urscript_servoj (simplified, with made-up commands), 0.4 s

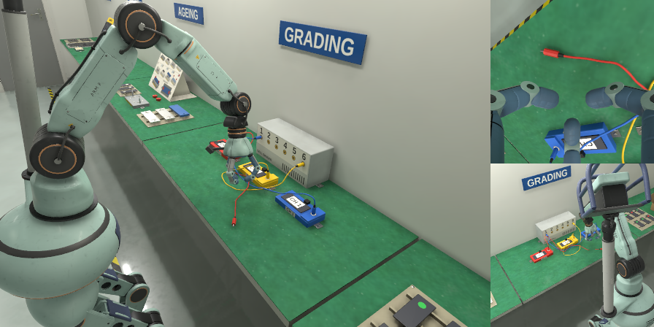R joints 8 25 105 -21 47 -23, 437 -137 114, -10 -27 -96, 85 48 -23, 31, tips 0 -24 132, 21 12 133, -20 11 133. Torso joints 256. Base. Camera -28 -858 686, 48 72 -50, 84 -55 2
servoj([0.1417, 0.4406, 1.8261, -0.3693, 0.8230, -0.4093])
rq_move(199)
set_thumb([0.000, -0.024, 0.132])
set_index([0.021, 0.012, 0.133])
set_middle([-0.020, 0.011, 0.133])
set_torso([0.256])
set_base([0.000, 0.000, 0.0000])

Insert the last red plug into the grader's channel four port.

servoj([0.1416, 0.6430, 1.7145, -0.4870, 0.9885, -0.6301])
set_middle([-0.020, 0.012, 0.133])
set_base([0.000, 0.000, -0.0002])
